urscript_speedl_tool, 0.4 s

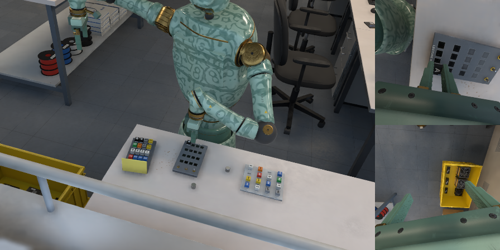R -417 763 1439, 0 100 0, 1 0 -100, 110. L 98 1019 1113, 1 100 -2, -28 -1 -96, 17. Base. Camera 1817, 4 65 76, 100 -7 0

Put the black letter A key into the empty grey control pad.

speedl(in_tool([0.000, 0.000, 0.000, 0.00, 0.00, 0.00]), a=5) # right
rq_move(0) # right
speedl(in_tool([0.000, 0.001, 0.044, -0.02, 0.00, 0.00]), a=5) # left
rq_move(255) # left
set_base([0.000, 0.000, 0.000])
